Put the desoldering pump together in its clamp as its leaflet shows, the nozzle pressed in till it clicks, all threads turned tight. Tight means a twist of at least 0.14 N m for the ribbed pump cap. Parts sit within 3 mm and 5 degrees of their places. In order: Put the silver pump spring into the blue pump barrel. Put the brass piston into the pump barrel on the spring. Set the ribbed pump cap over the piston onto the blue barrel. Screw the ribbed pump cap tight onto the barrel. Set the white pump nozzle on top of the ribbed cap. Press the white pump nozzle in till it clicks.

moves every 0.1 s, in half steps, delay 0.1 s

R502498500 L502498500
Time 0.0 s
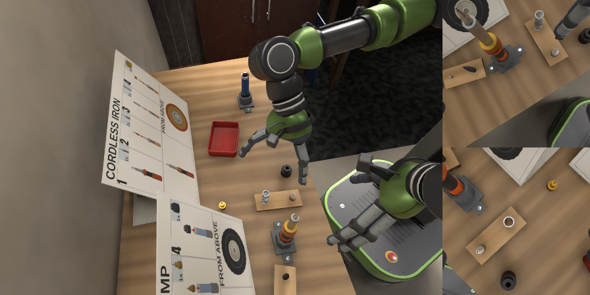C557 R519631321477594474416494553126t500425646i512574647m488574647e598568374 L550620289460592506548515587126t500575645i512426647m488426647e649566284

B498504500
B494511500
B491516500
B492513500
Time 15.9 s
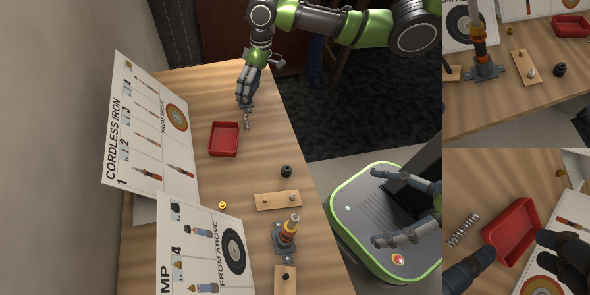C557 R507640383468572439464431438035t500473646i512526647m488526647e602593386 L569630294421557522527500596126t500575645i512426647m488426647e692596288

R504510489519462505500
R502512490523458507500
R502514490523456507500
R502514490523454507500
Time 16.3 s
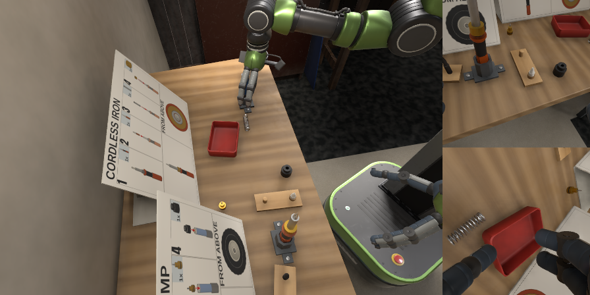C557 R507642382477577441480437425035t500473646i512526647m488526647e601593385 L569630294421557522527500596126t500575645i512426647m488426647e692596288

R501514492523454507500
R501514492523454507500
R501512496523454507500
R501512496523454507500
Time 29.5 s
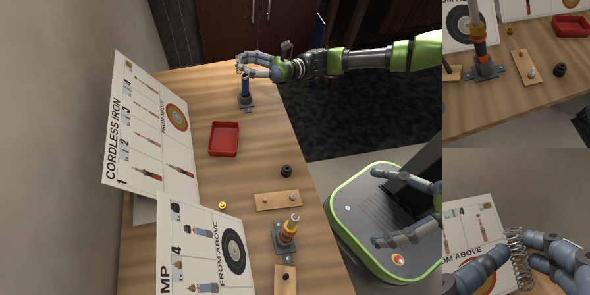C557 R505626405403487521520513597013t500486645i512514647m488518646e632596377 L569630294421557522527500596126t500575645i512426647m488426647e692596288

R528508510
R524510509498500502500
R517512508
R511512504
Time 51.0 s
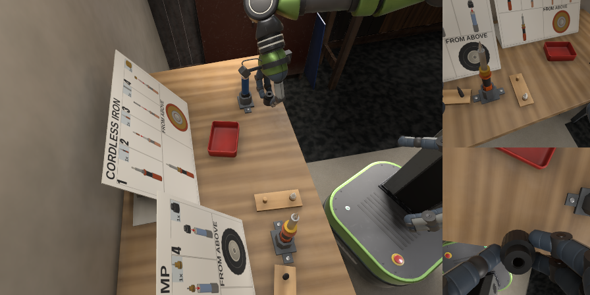C557 R522631376500600500462500592022t500480645i512520646m488518646e601562382 L570600294421557522527500596126t500575645i512426647m488426647e692566288

R472482624
R474484613
R480486594
R485488573
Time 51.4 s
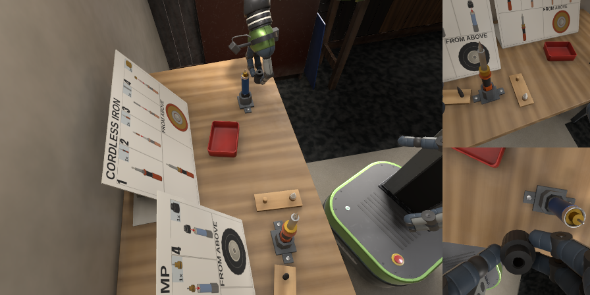C557 R517629396500600500462500592022t500480645i512520646m488518646e593559388 L569600294421557522527500596126t500575645i512426647m488426647e692566288

R493490546
hold
R501496508502500500500
hold
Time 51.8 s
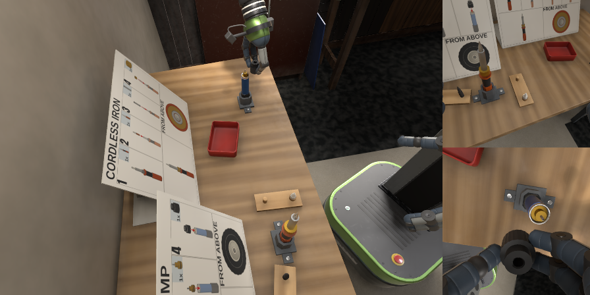C557 R515628403501600500462500592022t500480645i512520646m488518646e589557392 L569600294421557522527500596126t500575645i512426647m488426647e692566288

hold
hold
R493498505
R485498510
R476498516
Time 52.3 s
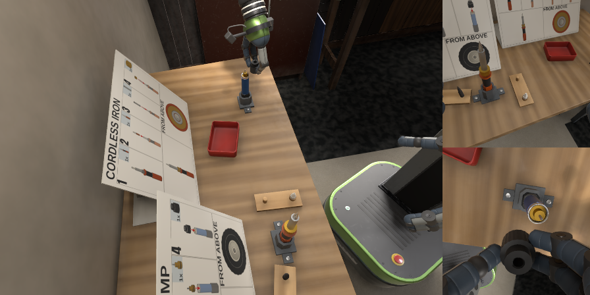C557 R515628404501600501462500592022t500480645i512520646m488518646e588557392 L569600294421557522527500596126t500575645i512426647m488426647e692566288

R472498516
R472500516
R476500514498500502500
R483500511
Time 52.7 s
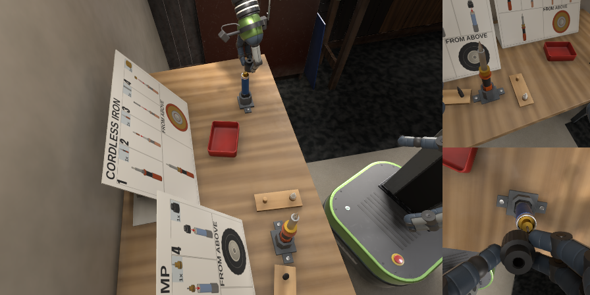C557 R510628406501600501462500592022t500480645i512520646m488518646e583554394 L569600294421557522527500596126t500575645i512426647m488426647e692566288

R489500508
R497506505
R500512502
R502516500
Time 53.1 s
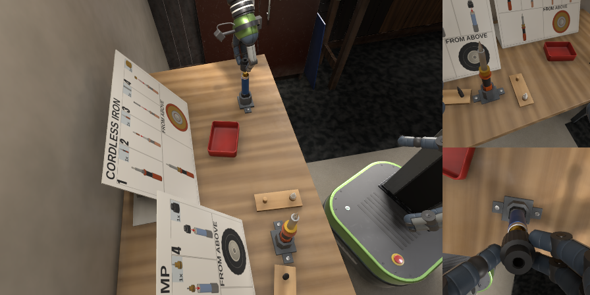C557 R508629408500600500462500592022t500480645i512520646m488518646e580552396 L569600294421557522527500596126t500575645i512426647m488426647e692566288

R502518500
R502518500
R502518500
R502516500
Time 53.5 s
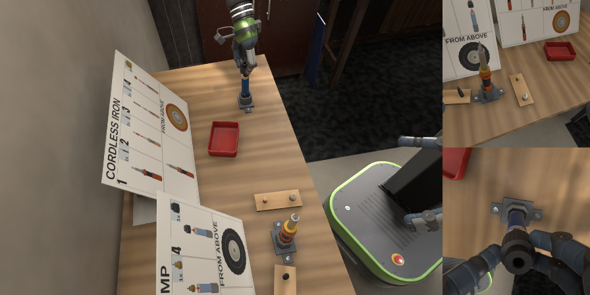C557 R508632408500600500462500592022t500480645i512520646m488518646e579551396 L569600294421557522527500596126t500575645i512426647m488426647e692566288

R504514499
R504514499
R504512499
R502508500
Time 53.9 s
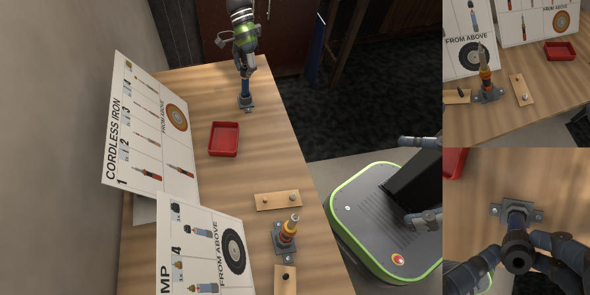C557 R508635408500600500462500592022t500480645i512520646m488518646e578550397 L569600294421557522527500596126t500575645i512426647m488426647e692566288

hold
hold
hold
hold
R502500498500532500500t500514495i500488496m500488496
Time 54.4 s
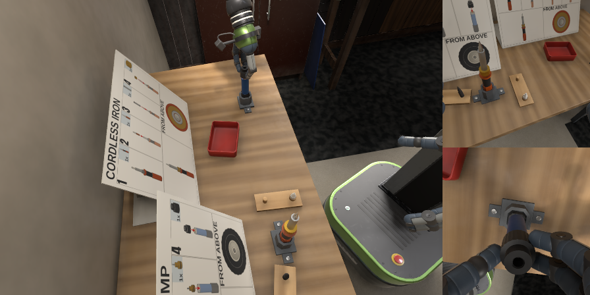C557 R508636408500600500462500592022t500480645i512520646m488518646e577550397 L569600294421557522527500596126t500575645i512426647m488426647e692566288

R502500498500566500500t500515495
R502500498500600500500
R504498497500620500500
R504498497500630500500
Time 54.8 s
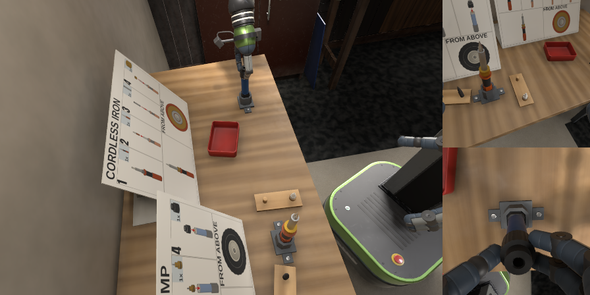C557 R507636408500600501488499599022t500480645i512520646m488518646e582553396 L569600294421557522527500596126t500575645i512426647m488426647e692566288

R504498497498636502500
R502498498498638502500
R502498498498640502500
R502498498500640502500
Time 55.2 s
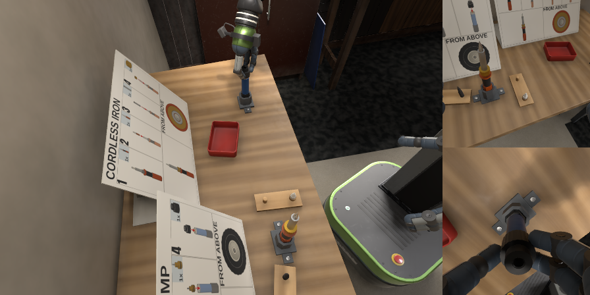C557 R507636408501600501556499583022t500480645i512520646m488518646e595559392 L570600294421557522527500596126t500575645i512426647m488426647e692566288

R502498500501638504500
R500498498501628504500
R500498498501612506500
R498498498501578504500
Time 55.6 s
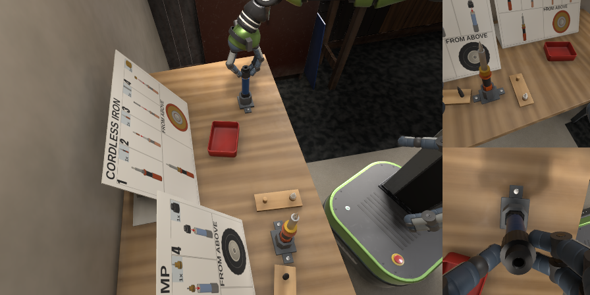C557 R507636408502600500597498523022t500480645i512520646m488518646e605563386 L569600294421557522527500596126t500575645i512426647m488426647e692566288

R498498500501544504500
R500498500
Rt500510497i500492497m500491497
hold
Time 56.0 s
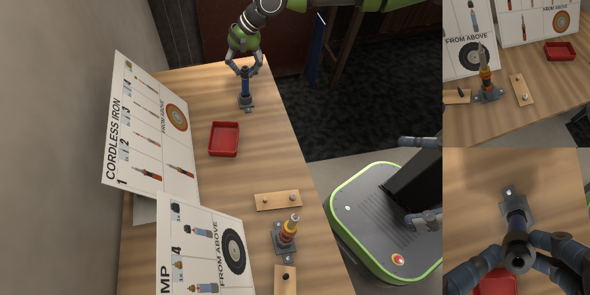C557 R507636408500600499599500489022t500480645i512520646m488518646e607564385 L569600294421557522527500596126t500575645i512426647m488426647e692566288

hold
Rt500508498i500494498m500494498
Rt500503499i500498499m500498499
Rt500499500i500501500m500501500
Rt500498500i500502500m500502500
Rt500497500i500503500m500503500
Rt500497500i500503500m500503500
R502498500
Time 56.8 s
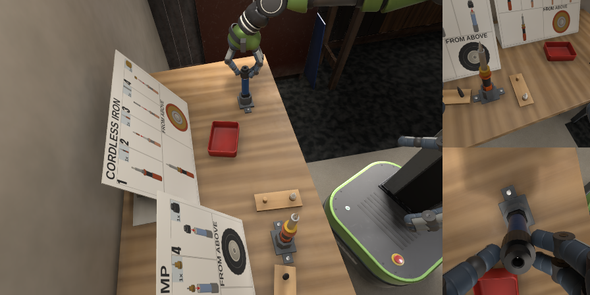C557 R507636408500600500599500488028t500477645i512523646m488521647e607564385 L569600294421557522527500596126t500575645i512426647m488426647e692566288

Rt500498500m500503500
R502498500500494500500
R504498499500466500500
R504498499500430500500i500501501
R504498499500396500500
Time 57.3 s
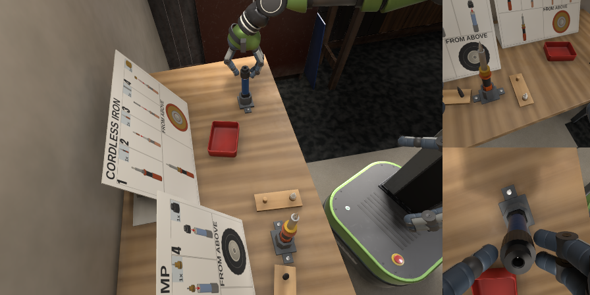C557 R507636408500600500600500493033t500474646i512524646m488525647e607564385 L569600294421557522527500596126t500575645i512426647m488426647e692566288

R502496500500374500500
R500496500498360502500
R500496500498352502500
R498494500496348503500
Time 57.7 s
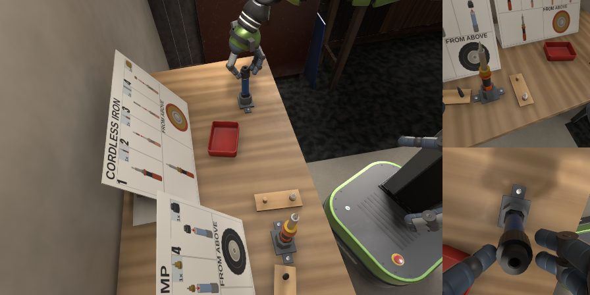C557 R508636407502600501586498552034t500474646i512525647m488525647e602562388 L570600294421557522527500596126t500575645i512426647m488426647e692566288

R500494500496348503500
R500494500496348503500
R502494500498348500500
R504494499498348498500
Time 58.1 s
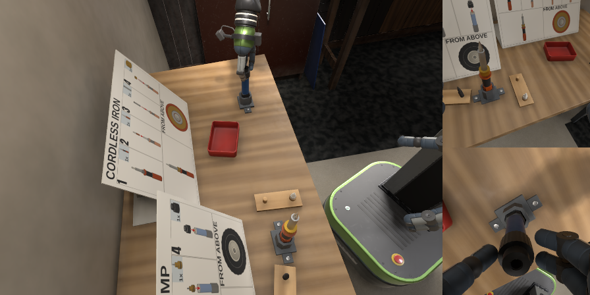C557 R507636408500600501509499600034t500474646i512525647m488525647e585554396 L569600294421557522527500596126t500575645i512426647m488426647e692566288

R504494499498348498500
R504496499498348498500
R504496497498348498500
R504494497500348498500
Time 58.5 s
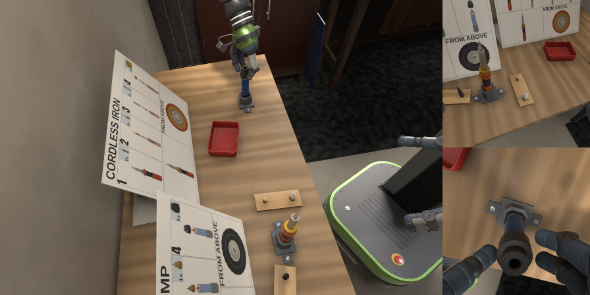C557 R507636408499600501433499574034t500474646i512525647m488525647e571545397 L569600294421557522527500596126t500575645i512426647m488426647e692566288

R504494497500348498500
R504494497500348498500
R502496500502348498500
R504496499502348498500
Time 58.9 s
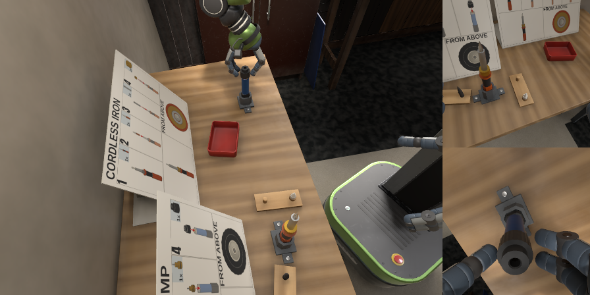C557 R507636408499600500401499510034t500474646i512525647m488525647e567543393 L569600294421557522527500596126t500575645i512426647m488426647e692566288

R504496499502348498500
R504496499502348498500
R504496499502348500500
R504496501502348500500
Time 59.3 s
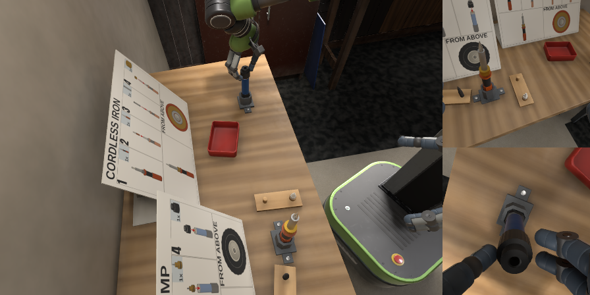C557 R507636408499600499425499433034t500474646i512525647m488525647e575550386 L569600294421557522527500596126t500575645i512426647m488426647e692566288

R506496501502348500500
R506496499502348502500
R504496499502348502500
R504496499502350502500
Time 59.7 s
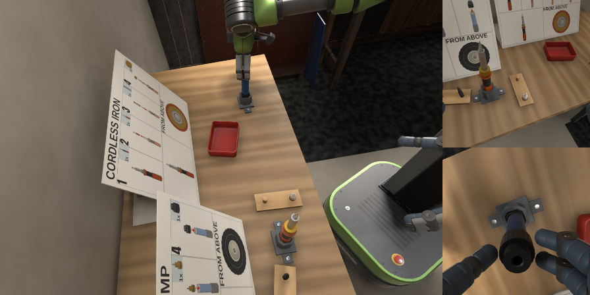C557 R507636408500600498499498400034t500474646i512525647m488525647e590558383 L569600294421557522527500596126t500575645i512426647m488426647e692566288

R502496500503352504500
R502496502503362504500
R500496502503374504500
R501496504503408506500
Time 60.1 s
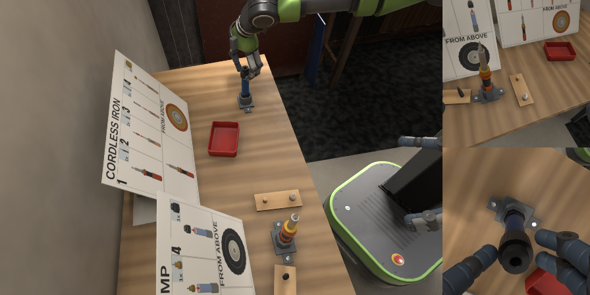C557 R507636407502600499572498431034t500474646i512525647m488525647e603563383 L570600294421557522527500596126t500575645i512426647m488426647e692566288

hold
R500496502501476504500
hold
hold
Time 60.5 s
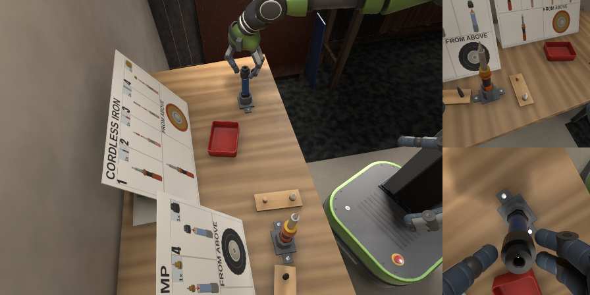C557 R507635408500600500593500464034t500474646i512525647m488525647e607564384 L569600294421557522527500596126t500575645i512426647m488426647e692566288

hold
hold
Rt500503500i500497500m500497500
Rt500505500i500494500m500495500
Rt500505500m500495500
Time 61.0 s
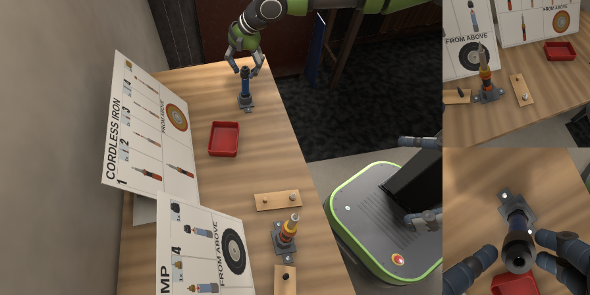C557 R507635408500600500594500465033t500475645i512525647m488524647e607564384 L569600294421557522527500596126t500575645i512426647m488426647e692566288

Rt500505500i500494500m500495500
Rt500505500i500494500m500495500
Rt500503499i500497499m500498499
Rt500508497i500493497m500494498
Rt500514494i500489495m500489496
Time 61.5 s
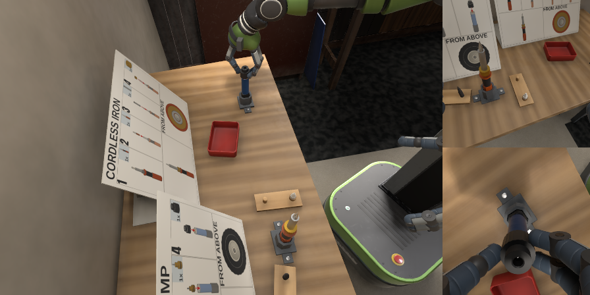C557 R507635408500600500594500465024t500479646i512520648m488520647e607564384 L570600294421557522527500596126t500575645i512426647m488426647e692566288

R502498500500502500500t500516493i500487495m500488495
R502498500500528500500t500516494m500487496
R504498499500562500500i500487496
R504498499500598500500
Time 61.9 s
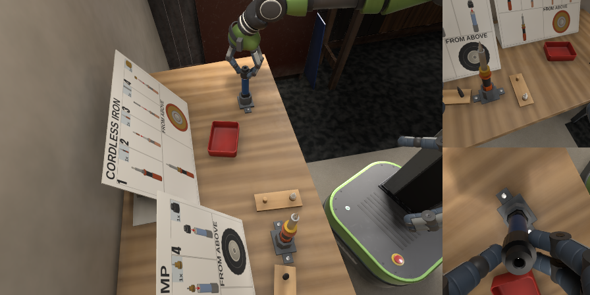C557 R507636408500600500592500462021t500481645i512519646m488519646e607564384 L569600294421557522527500596126t500575645i512426647m488426647e692566288

R504498501500622500500
R502498502502638500500
R502498502502648500500
R502498502504652499500
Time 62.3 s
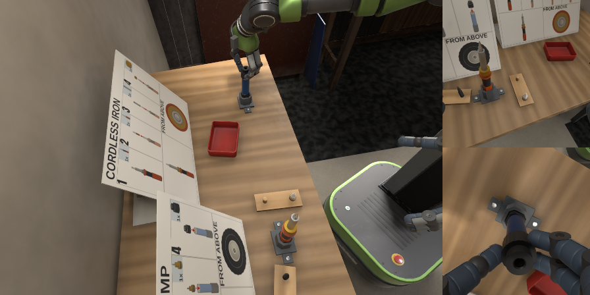C557 R507636408501600498556498417021t500481645i512519647m488519646e601562383 L570600294421557522527500596126t500575645i512426647m488426647e692566288

R502498502504652499500
R502498502504652499500
R504498499502654500500
R504498499502654498500
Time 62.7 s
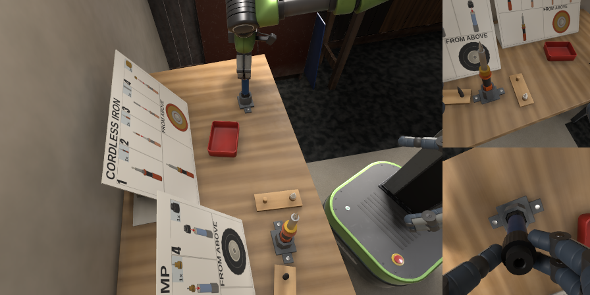C557 R507636408499600499477499403021t500481645i512519647m488519646e587557383 L569600294421557522527500596126t500575645i512426647m488426647e692566288

R506498499500654498500
R506498499499652496500
R506498499497652496500
R506498497498652498500
